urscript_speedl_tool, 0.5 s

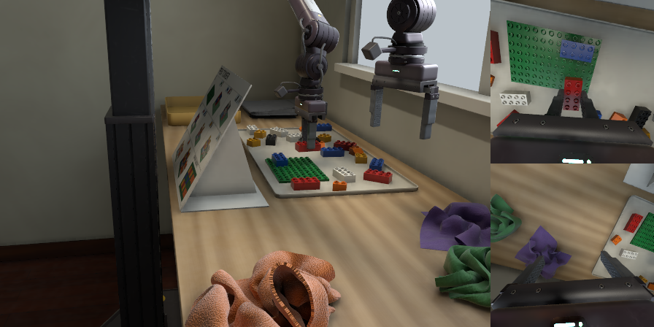R 298 200 909, -1 100 0, -54 0 84, 110. L 175 328 1279, 1 100 0, -23 0 97, 30. Base. Camera 394, 0 29 96, 100 -1 0

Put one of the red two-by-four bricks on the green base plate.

speedl(in_tool([0.000, -0.001, 0.000, 0.00, 0.00, 0.00]), a=5) # right
rq_move(0) # right
speedl(in_tool([0.056, 0.025, 0.013, 0.01, 0.01, 0.17]), a=5) # left
rq_move(255) # left
set_base([0.000, 0.000, 0.000])
